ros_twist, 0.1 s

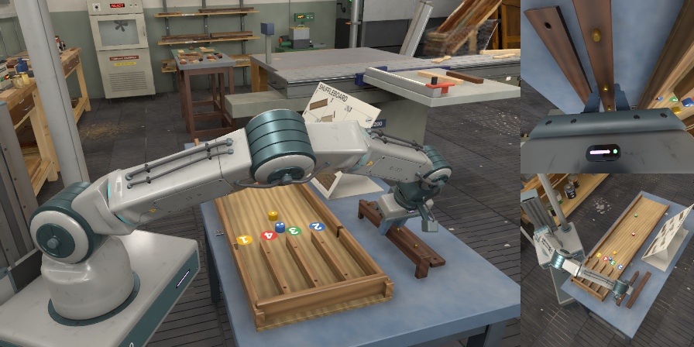R 589 401 897, -24 36 -90, -83 -56 0, 24. Base. Camera 559 -444 1419, -30 86 -42, 95 32 -3

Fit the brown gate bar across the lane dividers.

twist: {linear: {x: 0.002, y: -0.010, z: 0.081}, angular: {x: 0.00, y: 0.00, z: -0.04}}
gripper: {position: 0.000}
cmd_vel: {linear: {x: 0.000, y: 0.000}, angular: {z: 0.00}}
